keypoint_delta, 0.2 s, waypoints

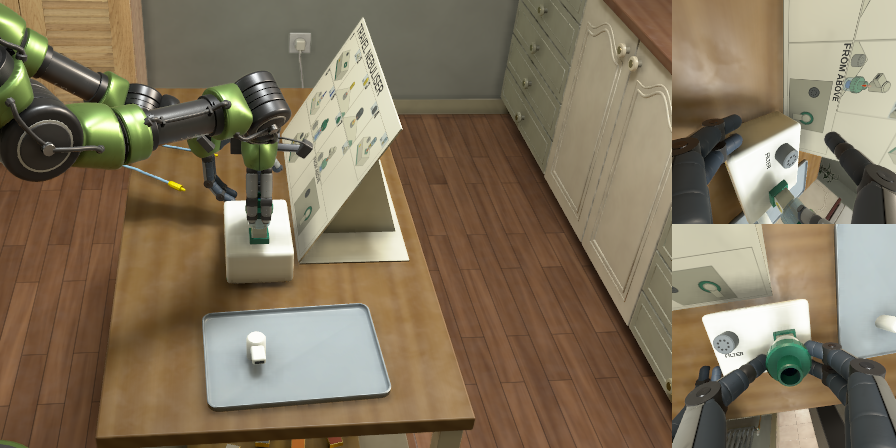R -78 843 1185, 1 100 -4, 7 -4 -100, 36, tips 0 -24 144, 12 30 146, -12 29 146. L -100 882 1317, 65 76 -7, 76 -65 0, 90, tips 0 54 146, 12 -54 146, -12 -53 146. Base. Camera 980, 4 59 80, 100 -6 0

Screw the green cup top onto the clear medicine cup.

R500503500501499485498500515t500529486i500472491m500473491 L500500500497503500504498500t500500499i500500500m500500500 B500500500
